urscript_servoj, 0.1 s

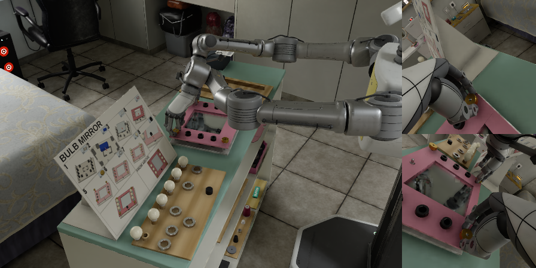R joints 72 27 -43 56 92 -79 -51, 781 -83 877, 0 -1 -100, 7 100 -1, 17, tips 16 34 134, 26 68 135, 6 68 134, -11 44 66. L joints 84 28 -82 72 63 -105 131, 770 145 877, 0 0 -100, -30 -95 0, 18, tips 16 -36 134, 26 -70 135, 6 -70 135, -11 -44 66. Torso joints 631. Base. Camera 243 1255 1740, 29 -76 -59, -93 -36 -1
servoj([1.2621, 0.4761, -0.7558, 0.9726, 1.6012, -1.3819, -0.8909]) # right
rq_move(213) # right
set_thumb([0.016, 0.034, 0.134]) # right
set_index([0.026, 0.068, 0.135]) # right
set_middle([0.006, 0.068, 0.134]) # right
set_ring([-0.011, 0.044, 0.066]) # right
servoj([1.4595, 0.4926, -1.4294, 1.2506, 1.0936, -1.8264, 2.2844]) # left
rq_move(212) # left
set_thumb([0.016, -0.036, 0.134]) # left
set_index([0.026, -0.070, 0.135]) # left
set_middle([0.006, -0.070, 0.135]) # left
set_ring([-0.011, -0.044, 0.066]) # left
set_torso([0.631])
set_base([0.000, 0.000, 0.0000])

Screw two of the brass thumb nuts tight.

servoj([1.1727, 0.5577, -0.7920, 1.2404, 1.4182, -1.2162, -0.4229]) # right
rq_move(250) # right
set_thumb([0.019, 0.062, 0.123]) # right
set_index([0.023, 0.053, 0.130]) # right
set_middle([0.006, 0.058, 0.130]) # right
set_ring([-0.011, 0.045, 0.063]) # right
servoj([1.4409, 0.6027, -1.4576, 1.4411, 0.9932, -1.6686, 2.0805]) # left
rq_move(249) # left
set_thumb([0.017, -0.056, 0.126]) # left
set_index([0.024, -0.060, 0.132]) # left
set_middle([0.006, -0.060, 0.131]) # left
set_ring([-0.011, -0.044, 0.063]) # left
set_torso([0.632])
set_base([0.000, 0.000, 0.0001])
